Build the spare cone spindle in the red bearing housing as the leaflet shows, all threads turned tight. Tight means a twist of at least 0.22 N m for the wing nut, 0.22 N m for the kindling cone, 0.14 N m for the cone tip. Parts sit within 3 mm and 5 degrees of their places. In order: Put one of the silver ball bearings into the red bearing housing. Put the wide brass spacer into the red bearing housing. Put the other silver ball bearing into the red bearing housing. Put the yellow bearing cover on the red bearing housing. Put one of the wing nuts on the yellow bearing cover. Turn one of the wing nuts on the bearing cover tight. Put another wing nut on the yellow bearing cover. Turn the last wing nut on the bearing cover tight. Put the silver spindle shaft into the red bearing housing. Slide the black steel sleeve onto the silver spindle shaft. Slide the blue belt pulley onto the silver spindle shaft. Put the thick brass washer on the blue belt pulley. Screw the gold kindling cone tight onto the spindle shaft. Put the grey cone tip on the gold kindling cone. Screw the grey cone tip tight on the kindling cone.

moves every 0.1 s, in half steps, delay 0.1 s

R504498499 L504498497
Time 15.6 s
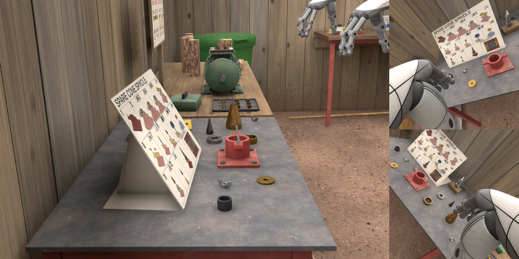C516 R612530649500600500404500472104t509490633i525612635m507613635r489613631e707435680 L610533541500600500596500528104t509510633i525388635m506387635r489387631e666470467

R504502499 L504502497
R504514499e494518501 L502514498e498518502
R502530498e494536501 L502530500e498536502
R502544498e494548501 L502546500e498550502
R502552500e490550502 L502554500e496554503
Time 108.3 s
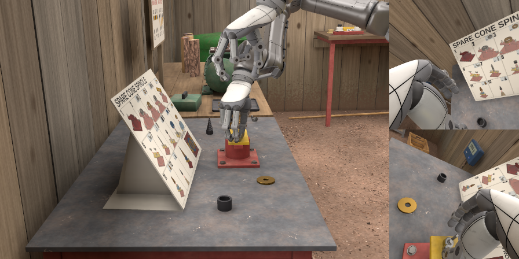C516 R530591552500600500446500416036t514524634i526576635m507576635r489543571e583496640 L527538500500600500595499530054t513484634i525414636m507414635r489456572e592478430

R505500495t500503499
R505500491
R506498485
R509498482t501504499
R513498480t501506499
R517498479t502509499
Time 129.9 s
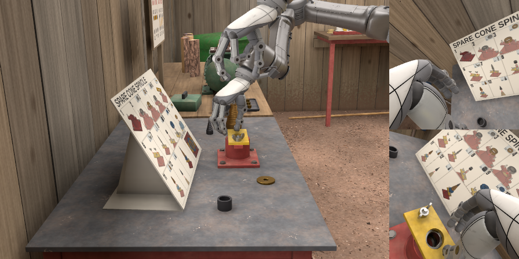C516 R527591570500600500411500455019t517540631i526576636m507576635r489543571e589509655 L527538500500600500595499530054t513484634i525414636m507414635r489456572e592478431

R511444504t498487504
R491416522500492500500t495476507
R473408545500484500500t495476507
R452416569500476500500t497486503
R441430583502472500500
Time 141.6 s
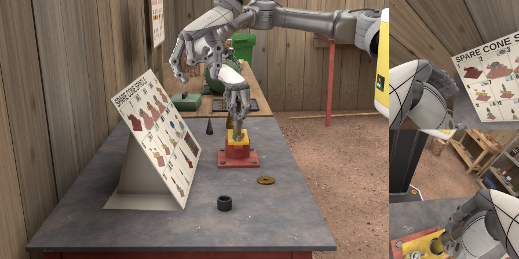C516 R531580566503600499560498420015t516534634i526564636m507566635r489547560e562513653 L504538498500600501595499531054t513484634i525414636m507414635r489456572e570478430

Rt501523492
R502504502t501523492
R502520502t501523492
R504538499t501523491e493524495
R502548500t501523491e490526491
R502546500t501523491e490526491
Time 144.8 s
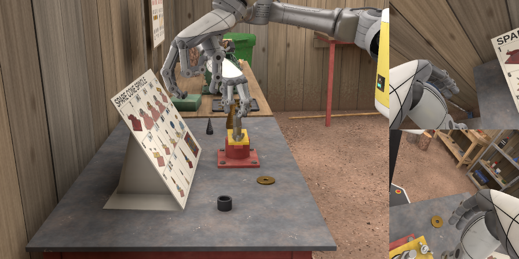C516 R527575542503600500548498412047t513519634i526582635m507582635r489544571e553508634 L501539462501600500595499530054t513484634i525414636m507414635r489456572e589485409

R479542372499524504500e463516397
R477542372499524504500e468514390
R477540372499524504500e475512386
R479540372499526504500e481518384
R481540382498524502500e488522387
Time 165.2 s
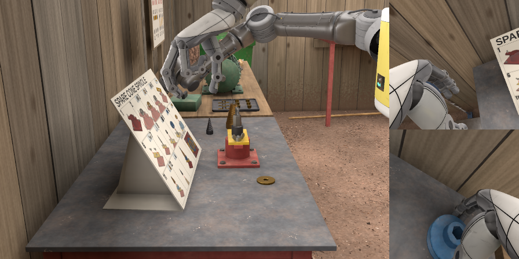C516 R459611659500600500402500522085t510500634i526602636m507600635r489544571e565522659 L501539463500600500595500530054t513484634i525414636m507414635r489456572e588485409

Rt501503500i500497500m500495500
Rt501503500i500497500m501500500
Rt501503500i500497500m500501500
Rt500499500i500497500
Rt500505500i500499500m500497500
Rt501519500i499493500m500490499r500500497
Rt502532498i499486500m500484498
Rt502536496i499483500m499482497r500500497
R502496500t502536495i499481499m499481497r500500497
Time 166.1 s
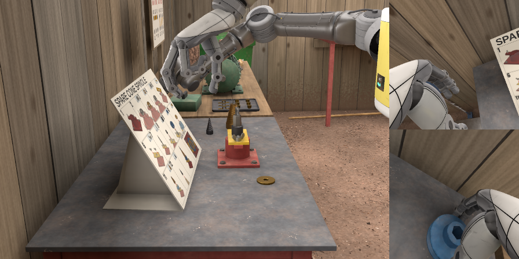C516 R459611659500600500402500522076t511505634i526597636m507597635r489544569e565522659 L501538463500600500595500530054t513484634i525414636m507414635r489456572e588485409

R502490500t502536495r500500497
R502480500t502535495m500481497r500500497
R504454499t502536495r500500497
R505426495t502536495r500501497
R515396481500490500500t502536495r500501497e520438511
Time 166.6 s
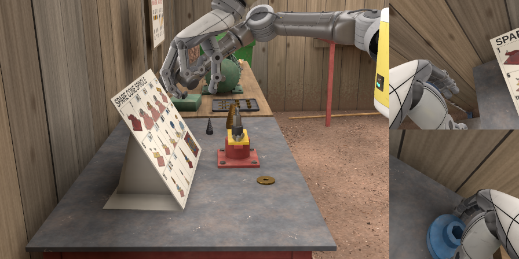C516 R459606660500600500402500522075t511505634i526597636m507596635r489544564e567518660 L501539463501600500595499530054t513484634i525414636m507414635r489456572e588485409

R530388463500476500500t502536495r500501497e532428519
R552410435500454500500t502536495r500501498e539438528
R569444414500438500500t501536495e541454530
R577464402500432500500t501536495r499502499e537468526
R577466400500430500500t501536495e530478521
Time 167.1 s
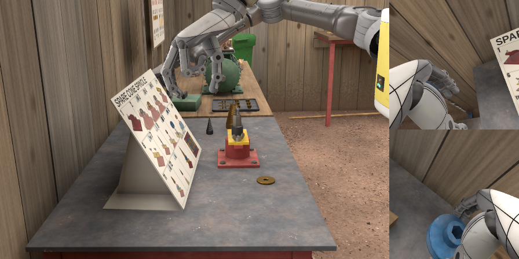C516 R470587646500600501401500488075t511505634i526597636m507596635r489545561e578503668 L501538463501600500595500530054t513484634i525414636m507414635r489456572e588485409

R579468398500428498500t501536495e525488518
R579466398498428498500t501536495e518494513
R579466398498428498500t501536495e512502510
R579464398498428498500t501536495e503504504
R579464398500428498500t501536495
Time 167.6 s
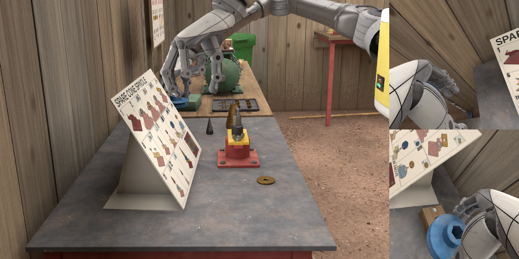C516 R487581624499600501422500437075t511505634i526597636m507596635r488547560e583501672 L501539463501600500596499530054t513484634i525414636m507414635r489456572e588485409

R579466398500428498500t501536495
R579468398498428498500t501536495
R579468398498430498500t501536495
R579468398498430498500t501536495e463506472
R577466398500428498500t501536495e455502463
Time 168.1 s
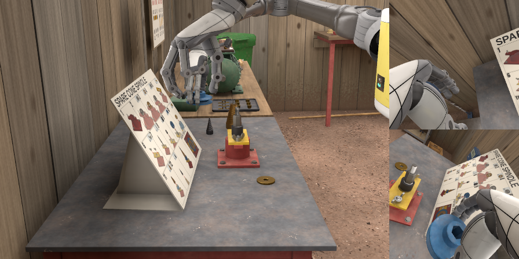C516 R508573596499600501479500402075t511505634i527597636m507596635r488547560e580502670 L501539463501600500595500530054t513484634i525414636m507414635r489456572e588485409

R577466398500428498500t501536495e450502455
R577468400500430498500t501536495e448504452
R572472409499436496500t501536495e447506448
R562476421498444498500t501536495e451504447
R545496442498460498500t501536495e461508458
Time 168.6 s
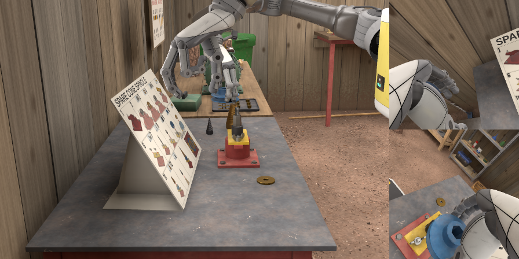C516 R525566575499600501532501405075t511505634i527597636m507596635r488547560e571502661 L501538463501600500595500530054t513484634i525414636m507414635r489456572e588485409

R530510463498474498500t501536495
R517512483500488498500t501536495i497481499
Rt501536495
Rt501536495m500481497
R502496502t501536495
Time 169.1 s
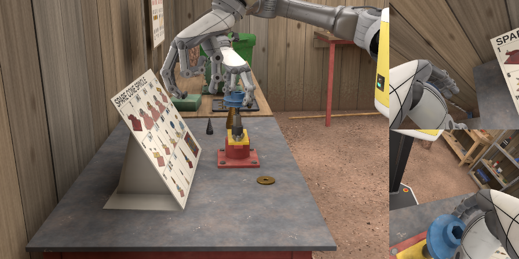C516 R532568566500600500551500414075t511505634i526597635m507596635r488547560e566503655 L501539463501600500595500530054t513484634i525414636m507414635r489456572e588485409

R502496502500498500500t501536495
R500500502500496500500t501536495
R500504500500494500500t501536495
R500518500t500536495
R502526502500496500500t500536495
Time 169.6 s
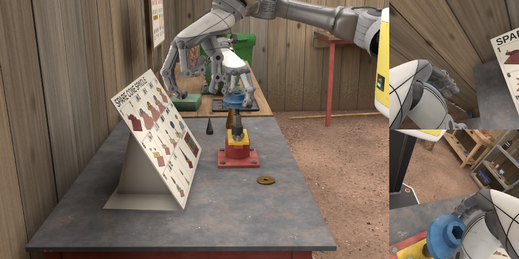C516 R531569566500600500554500416075t511505634i526597635m507596635r488547560e565504655 L501539463500600500595500530054t513484634i525414636m507414635r489456572e588485409

R502530502t500536495
R502524502t500536495
R502518500t500536495e493510493
R504510501t500536495e495506495
R504502501t500536495e498506498
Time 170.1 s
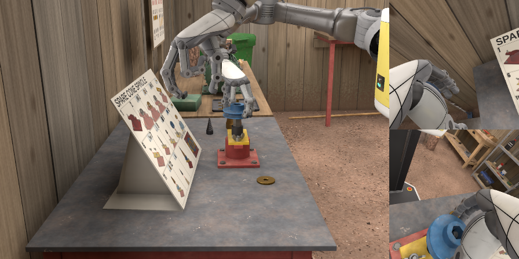C516 R531577566500600500555500416075t511505634i526597635m507596635r488547560e564508654 L501539463501600500596500530054t513484634i525414636m507414635r489456572e588485409

Rt500536495i499481499e498504498
R502496502t500536495
Rt500536495
Rt500536495
R504496501t500536495
R504502501t500536495
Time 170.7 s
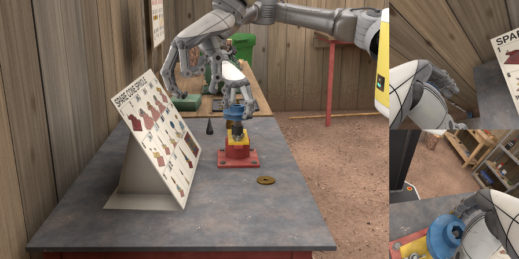C516 R531578566500600500555500416075t511505634i526597636m507596635r488547560e564509654 L501539463501600500595500530054t513484634i525414636m507414635r489456572e588485409

R502512502t500536495
R502522502t500536495
R502524502t500536495
R502520502t500536495e495512497
R502512502t500536495e495506495
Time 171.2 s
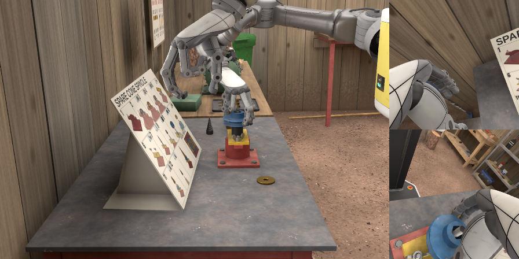C516 R531583566500600500555500416075t511505634i527597635m507596635r488547560e563512654 L501539463501600500595500530054t513484634i525414636m507414635r489456572e588485409

Rt499535495e497502496
Rt499536495
Rt500536495
Rt500536495
Rt500536495
R502500500t499529497i498485500m500485498
Rt499511500i499495500m500494500
R502498502t500499500i500501500m500501500
hold
